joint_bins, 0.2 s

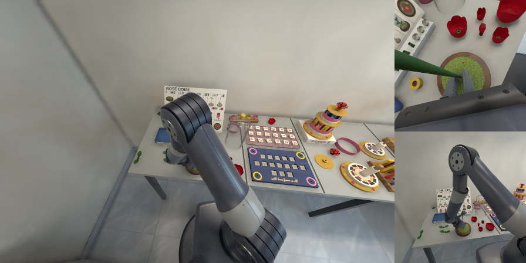R joints -49 54 101 -54 44 143, 400 205 51, 38 -42 -83, -74 -68 0, 15. Torso joints 538. Base. Head 6 50. Camera 17 162 779, 63 6 -77, 10 -100 0

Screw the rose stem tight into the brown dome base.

129 131 118 147 140 129 22 128 128 128 128 128 128
